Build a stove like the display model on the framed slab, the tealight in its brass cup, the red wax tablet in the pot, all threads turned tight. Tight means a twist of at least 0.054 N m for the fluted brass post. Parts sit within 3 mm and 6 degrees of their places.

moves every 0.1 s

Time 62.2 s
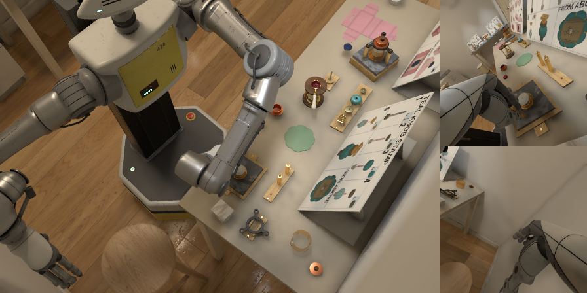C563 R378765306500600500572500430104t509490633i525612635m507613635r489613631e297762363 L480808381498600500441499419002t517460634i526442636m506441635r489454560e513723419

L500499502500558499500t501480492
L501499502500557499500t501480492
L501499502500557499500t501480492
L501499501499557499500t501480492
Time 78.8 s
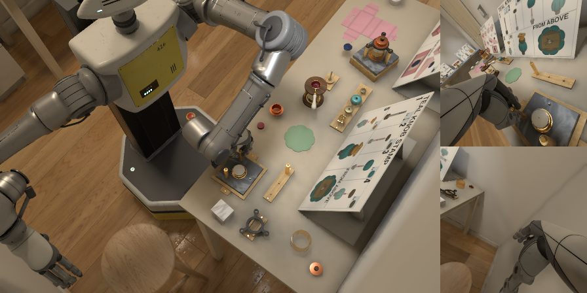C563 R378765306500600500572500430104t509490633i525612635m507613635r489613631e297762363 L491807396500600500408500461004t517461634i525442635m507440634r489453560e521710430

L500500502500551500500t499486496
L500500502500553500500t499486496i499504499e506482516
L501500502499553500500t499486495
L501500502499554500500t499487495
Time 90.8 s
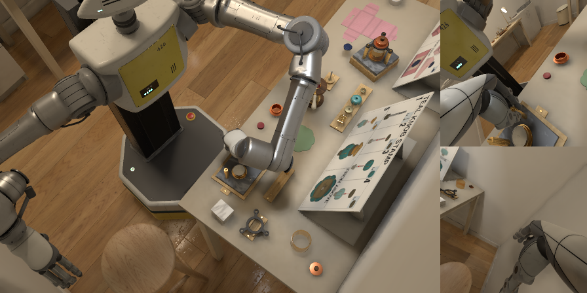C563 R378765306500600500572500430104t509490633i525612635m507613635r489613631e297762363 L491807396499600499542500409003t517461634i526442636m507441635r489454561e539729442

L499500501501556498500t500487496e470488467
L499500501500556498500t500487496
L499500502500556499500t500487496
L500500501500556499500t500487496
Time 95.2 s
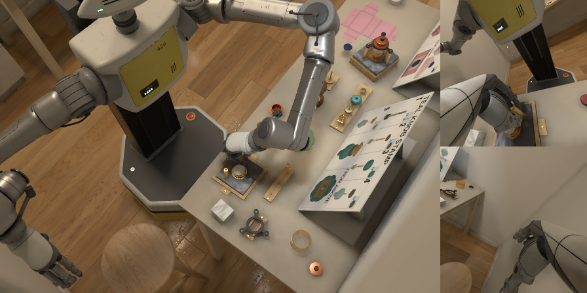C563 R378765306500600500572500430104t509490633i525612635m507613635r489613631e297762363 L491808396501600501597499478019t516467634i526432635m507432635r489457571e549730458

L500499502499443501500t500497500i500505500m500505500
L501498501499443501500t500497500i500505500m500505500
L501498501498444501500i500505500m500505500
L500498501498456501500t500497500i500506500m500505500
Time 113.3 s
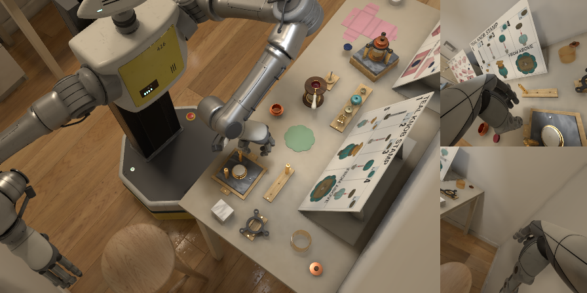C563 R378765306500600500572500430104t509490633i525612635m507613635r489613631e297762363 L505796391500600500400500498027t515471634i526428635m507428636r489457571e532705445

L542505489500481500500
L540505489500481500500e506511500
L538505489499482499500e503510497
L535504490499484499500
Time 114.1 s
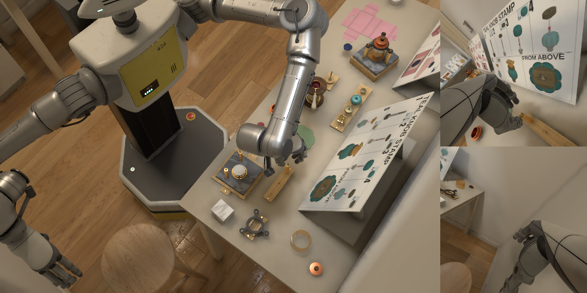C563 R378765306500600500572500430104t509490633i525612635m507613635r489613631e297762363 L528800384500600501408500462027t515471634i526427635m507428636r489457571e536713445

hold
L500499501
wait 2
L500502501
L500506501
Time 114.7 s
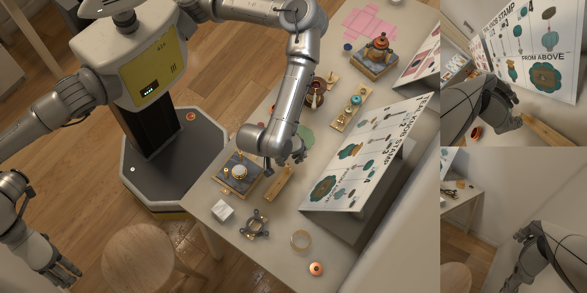C563 R378765306500600500572500430104t509490633i525612635m507613635r489613631e297762363 L528800384500600501407500462027t515471634i526427635m507428636r489457571e536713445

L500512501
L500516502
L500516502
L499514502t501497500i500501500m500502500
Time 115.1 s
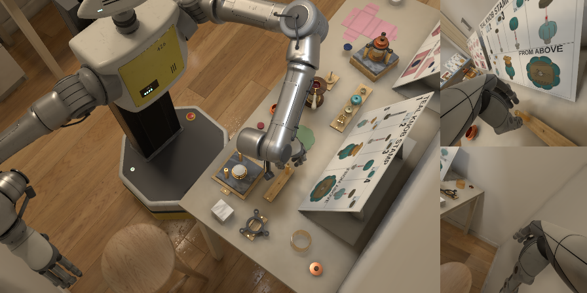C563 R378765306500600500572500430104t509490633i525612635m507613635r489613631e297762363 L529806384500600501407500462027t515471634i526427635m507428636r489457571e536717443

L499509501t500498500i499500500m500501500
L500505501t501493499i500502500m500503499r500500499
Lt500499500i500501500m500502500r500500501
Lt500499500i501500500m500501500
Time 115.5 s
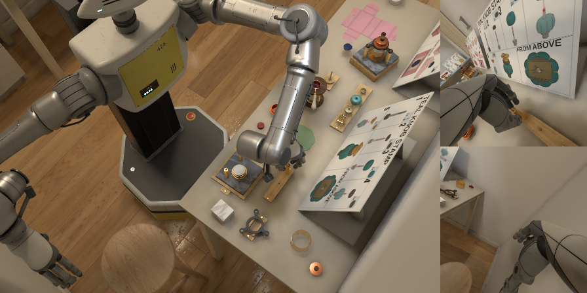C563 R378765306500600500572500430104t509490633i525612635m507613635r489613631e297762363 L528809384500600501407500462021t516467634i525429635m507430635r489457571e536719443

Lt500496499i500502500m500502500r500500499
Lt500499500i500501500r500500499
Lt501497500i500504500m500505500r500499500
Lt500498500i500504500r500500501
Lt501497500i500505500m500505500
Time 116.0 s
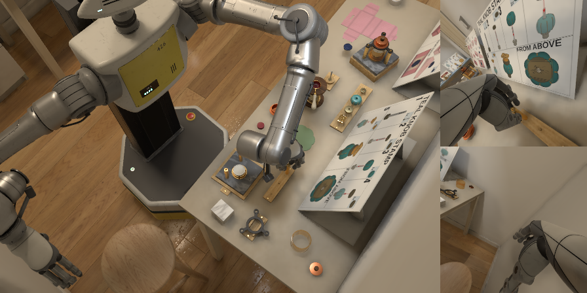C563 R378765306500600500572500430104t509490633i525612635m507613635r489613631e297762363 L528809384500600501407500462013t516463634i526433635m507435635r489456571e536719443

Lt501497500i500505500m500505500
Lt500497500i500505500m500505500
Lt500497500i500505500m500505500
Lt500502500i500505500m500500499
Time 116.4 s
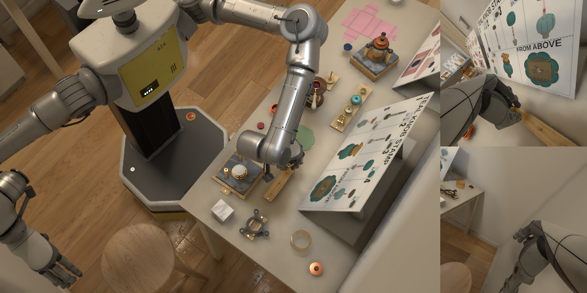C563 R378765306500600500572500430104t509490633i525612635m507613635r489613631e297762363 L528809384500600501407500462007t516462634i526439636m507440636r489457571e536719443

Li500505500m500499499
Lt500501500i500506500
Lt501493498i499501499m500504499r500500499
Lt501487496i499501498m500506498r500500497
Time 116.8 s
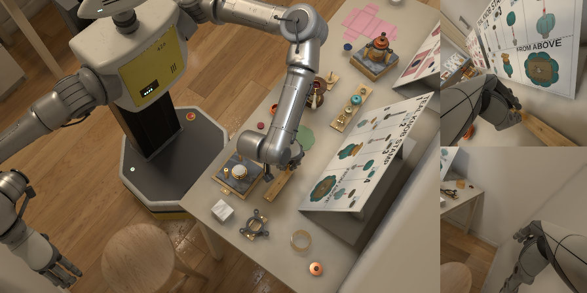C563 R378765306500600500572500430104t509490633i525612635m507613635r489613631e297762363 L528809384500600501407500462006t516463634i526443636m507439635r489457571e536719443

Lt501491498i499499499m500504499
Lt501492498i499502499m500504498r500500497
Lt501492498i499503499m499506498r500500497
Lt501491497i499504498r500500497
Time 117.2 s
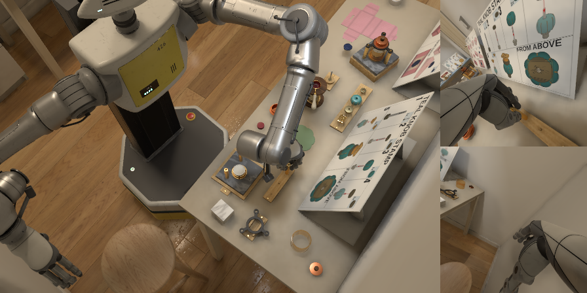C563 R378765306500600500572500430104t509490633i525612635m507613635r489613631e297762363 L528809384500600501407500462004t517461634i525441635m507439635r489457567e536719443

Lt501490497r500500497
Lt501490497i499503499r500499497
L500498501t500491497r500499497
L500493501499500500500t500491497m500506497r500499497
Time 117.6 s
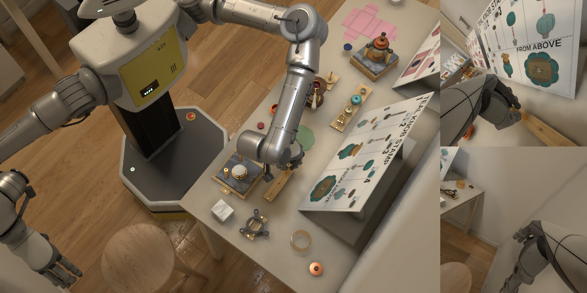C563 R378765306500600500572500430104t509490633i525612635m507613635r489613631e297762363 L528809384500600500407500462004t517460634i525441635m506440636r489456563e536718443

L498486501499499500500t500491498
L489482500499496500500t500492498r500499498
L477481497500493500500t500491497
L462488494501488500500t500490497m500507497r500498499
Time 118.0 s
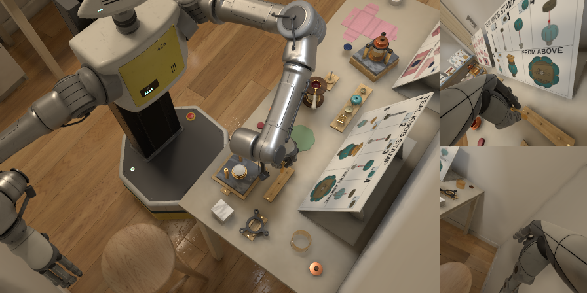C563 R378765306500600500572500430104t509490633i525612635m507613635r489613631e297762363 L522802383500600500411500455004t517461634i525441635m506440635r489454561e534715442

L452496492500484500500t500488496i499504498
L451501492500484500500t500487496i499505498m500508496e474509468
L455503493500485501500t500487496e469500470
L467502496500489501500t500487496m499509496e474497477
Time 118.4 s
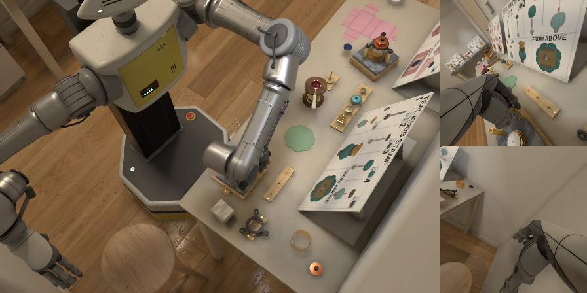C563 R378765306500600500572500430104t509490633i525612635m507613635r489613631e297762363 L502803379500600500423500436004t517460634i525442635m507440635r489453560e523717429

L479501498500493500500t500487496
L491500500t500487496
L497500501500499501500t499488496
Lt499488496
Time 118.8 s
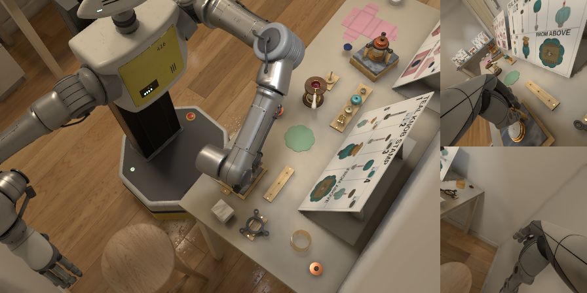C563 R378765306500600500572500430104t509490633i525612635m507613635r489613631e297762363 L498803379500600500426500433003t517460634i525442635m506440635r489453560e519716426

Lt499488496
Lt499488496i499504499
Lt499488496
Lt499488496
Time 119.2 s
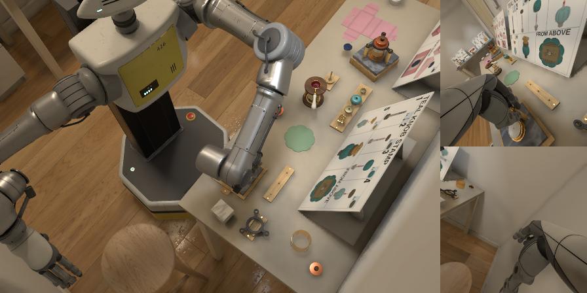C563 R378765306500600500572500430104t509490633i525612635m507613635r489613631e297762363 L498803379500600500426500433003t517460634i525442635m506440635r489453560e519716426

Lt499488495m500509495
L501500502t499488495
L501502502t499488495
L500504502t498487496
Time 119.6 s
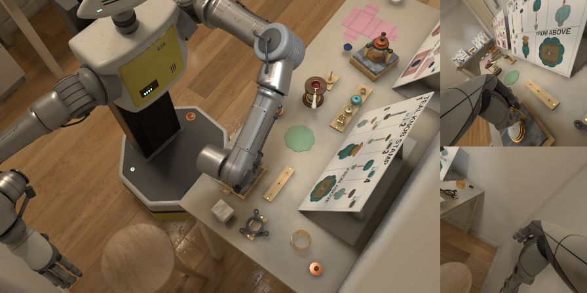C563 R378765306500600500572500430104t509490633i525612635m507613635r489613631e297762363 L499804379500600500426500433003t517461634i525442635m507440635r489453560e520717426

L500507502t498487496
L500508502t498487496
L500506501t498487496i500503499
L500503501t498487496
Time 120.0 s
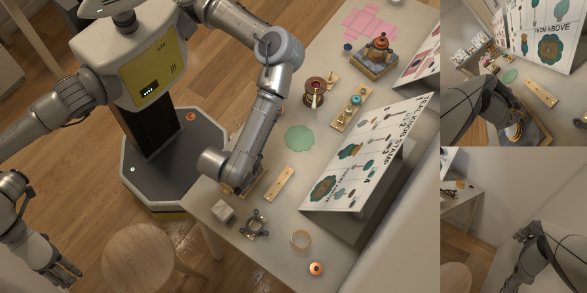C563 R378765306500600500572500430104t509490633i525612635m507613635r489613631e297762363 L498807379500600500426500433004t517461634i525442635m507441634r489453560e520719425

Lt498486496
L500501503t498486495
Lt498487495i499502499
Lt498487495
L500501502500503500500t498487496
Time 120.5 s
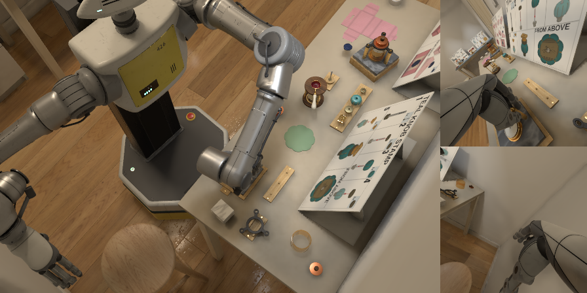C563 R378765306500600500572500430104t509490633i525612635m507613635r489613631e297762363 L499807379500600500425500433004t517462634i525443635m507441634r489453560e520719425

L500501502500521500500t498486496
L500501502500542500500t498486496
L500500502500552500500t498486496
L501500502500554500500t498486496
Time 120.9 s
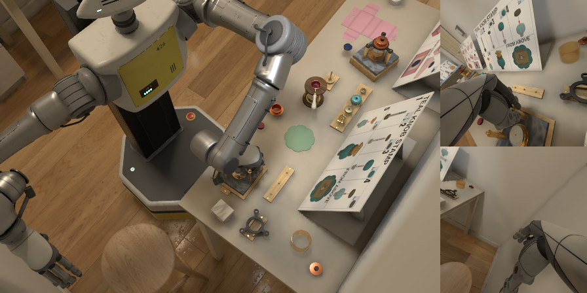C563 R378765306500600500572500430104t509490633i525612635m507613635r489613631e297762363 L498807379500600500401500486004t517461634i525442635m507441634r489453560e521713429

L501500502500554500500t498487496e514482523
L501500503500554500500t498486496
L501500503500554500500t498486496
L501500502500554500500t498487495e527493537
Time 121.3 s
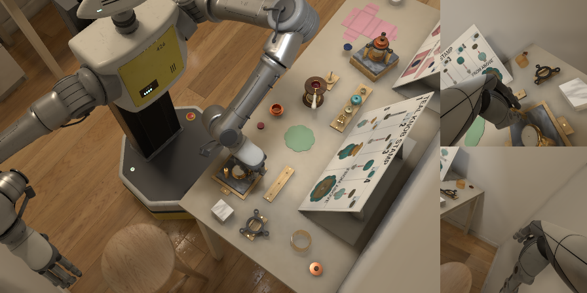C563 R378765306500600500572500430104t509490633i525612635m507613635r489613631e297762363 L498807379500600501420499560004t517461634i525442635m507441634r489453560e529707440

L501500502499555500500t498487495
L502500502499554501500t497487495e525497541
L502500502500553501500t497487496
L501501503500551501500t498489497i500502500m500506498e508490525
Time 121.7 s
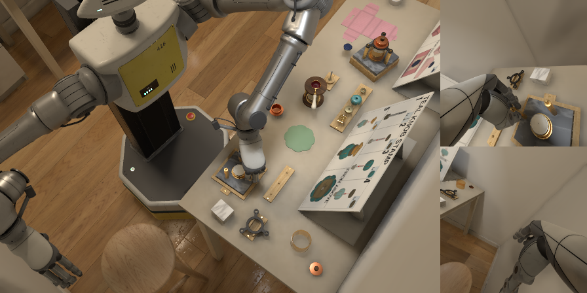C563 R378765306500600500572500430104t509490633i525612635m507613635r489613631e297762363 L498807379500600502476498597004t517461634i526442635m507441634r489453560e539705456

L501501502499540501500t499496499i500501500m500503499
L501500501498527501500t500501500i500501500m500501500
L502500500t500502500i499500499m500500499e499498501
L502500501499501501500i499499500e494494495
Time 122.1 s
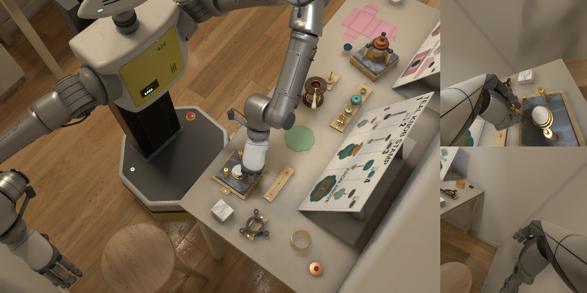C563 R378765306500600500572500430104t509490633i525612635m507613635r489613631e297762363 L499807379500600501518499598007t516463634i526440635m507440634r489453560e539701459

L500499502500493500500t500501500m500498500
L499499502500487500500t500502499i500498499m500497500
L500500502501473500500t499506500i500491500m500492501r500501503e503510494
L501500501500458500500i500489499m500492501r500501505
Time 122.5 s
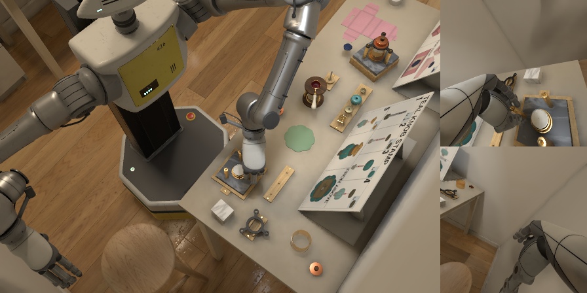C563 R378765306500600500572500430104t509490633i525612635m507613635r489613631e297762363 L499808379499600502488498599016t516467634i526434635m507434635r489454562e537701457

L501498500499449499500i500492500r500501506
L499498500499445498500i500498500r500501506e478505461
L498499500500444498500m500499500r500501505
L498499501501444498500r500502504e468505455
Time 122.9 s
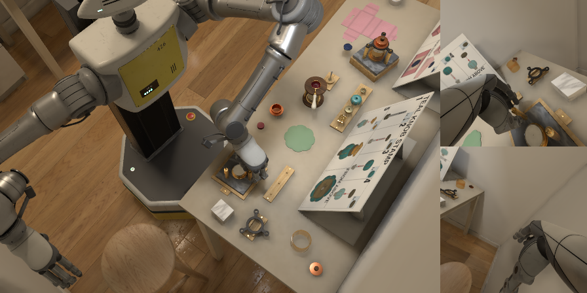C563 R378765306500600500572500430104t509490633i525612635m507613635r489613631e297762363 L499807379499600499421499561023t515469634i526429635m507430635r489455569e531704445

L499499502501443499500
L500500502501443499500
L500500502501443500500
L499500502501444500500
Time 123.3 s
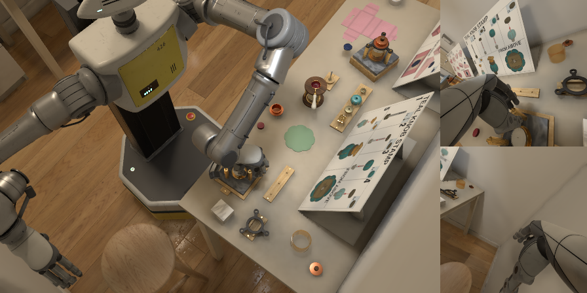C563 R378765306500600500572500430104t509490633i525612635m507613635r489613631e298762363 L499807379499600498402499483023t515469634i526430635m507430635r489457571e522710431

L499500502501444500500e487521479
L499500502501444500500
L499500501501444501500
L499500501501444501500
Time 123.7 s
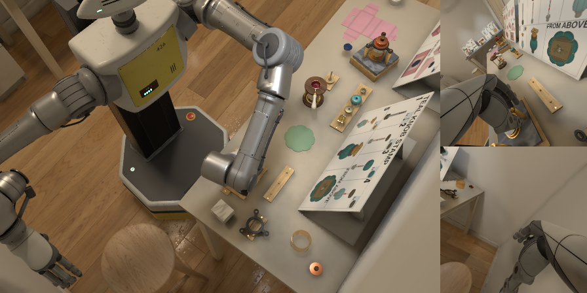C563 R378765306500600500572500430104t509490633i525612635m507613635r489613631e297762363 L499807379501600499445499416023t515469634i526430635m507430635r489457571e519719425

L500500501501444501500
L499499502500444501500
L499499502499444501500
L500499501499443501500e523516517
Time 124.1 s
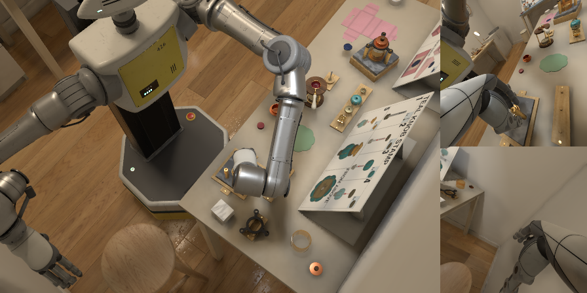C563 R378765306500600500572500430104t509490633i525612635m507613635r489613631e297762363 L498807379502600500524499403023t515469634i526430635m507430635r489457571e525729427

L500500501500443502500
L500500501499444502500m500501500
L500499501499444501500t501496500i500503500m500504500
L500498501499443501500i500504500m500505500
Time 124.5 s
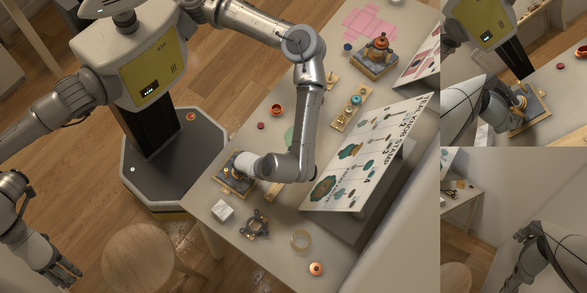C563 R378765306500600500572500430104t509490633i525612635m507613635r489613631e297762363 L499807379502600501587498451019t516467634i526431635m507432635r489457571e537732438

L500498501499443502500t501496500i500504500m500505500
L500498501498443502500t501496500i500504500m500505500
L500498501498443501500i500504500m500505500
L500498501498444501500t501497500i500504500m500505500
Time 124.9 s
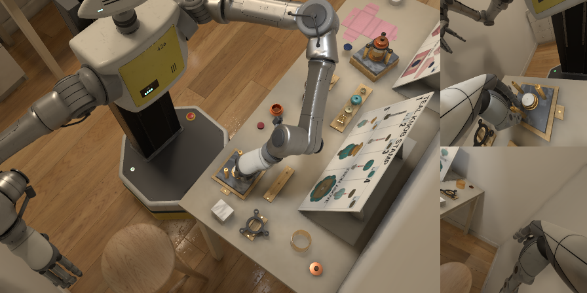C563 R378765306500600500572500430104t509490633i525612635m507613635r489613631e297762363 L499808379502600502595498531009t516463634i526436635m507438636r489457571e548728456

L500498501498460502500t501497500i500505500m500501500
L500498501498482502500t501496500i500505500
Lt500501500i500505500m500499499
Lt500499500i500501500m500502499
